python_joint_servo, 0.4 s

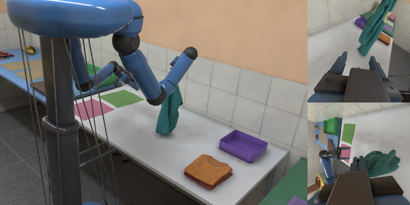R joints 0 29 101 44 -106 5, 603 -62 396, 21 67 -71, 36 -73 -58, 7. L joints 18 13 87 62 -95 -69, 556 163 252, 27 -84 -47, -90 -40 18, 69. Torso joints 800. Base. Camera -753 -1111 953, 69 60 -40, 67 -74 5
right.servo_j([-0.007, 0.499, 1.754, 0.776, -1.856, 0.091])
right.gripper.move(0.007)
left.servo_j([0.314, 0.223, 1.524, 1.085, -1.651, -1.212])
left.gripper.move(0.069)
torso.move(0.800)
base.move(0.000, 0.000, 0.000)

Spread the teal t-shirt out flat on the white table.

right.servo_j([-0.026, 0.541, 1.654, 0.864, -1.891, -0.050])
left.servo_j([0.332, 0.256, 1.386, 1.267, -1.643, -1.429])
